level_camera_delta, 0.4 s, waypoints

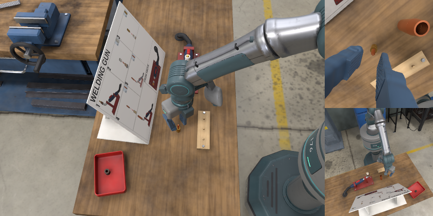R 17 857 431, 0 100 0, 86 0 51, 28. Base. Camera 928, -5 87 49, 100 6 0

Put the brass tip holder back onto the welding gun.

R495558500 B500500500
